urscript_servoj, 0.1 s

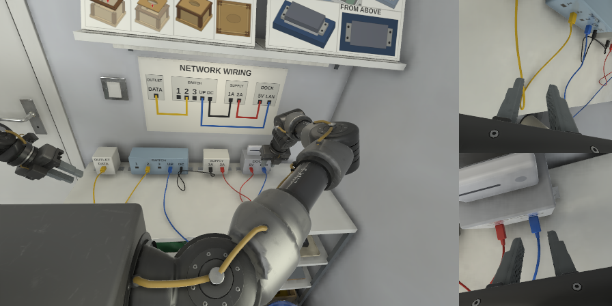R joints 103 52 -123 66 -51 10 -71, 663 -546 96, 38 0 -92, 1 -100 0, 33. L joints 100 47 -102 124 -45 -6 -9, 506 141 158, 28 -55 -79, 1 -82 58, 31. Torso joints 687. Base. Camera -46 -238 654, 81 -15 -57, -11 -99 11
servoj([1.8025, 0.9009, -2.1400, 1.1472, -0.8853, 0.1717, -1.2425]) # right
rq_move(179) # right
servoj([1.7441, 0.8192, -1.7823, 2.1594, -0.7860, -0.0989, -0.1566]) # left
rq_move(182) # left
set_torso([0.687])
set_base([0.000, 0.000, 0.0000])

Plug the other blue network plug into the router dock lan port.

servoj([1.9314, 0.9845, -2.1277, 1.2970, -1.0018, 0.1348, -1.2239]) # right
servoj([1.7451, 0.8201, -1.7819, 2.1610, -0.7869, -0.0991, -0.1552]) # left
set_base([0.000, 0.000, 0.0001])
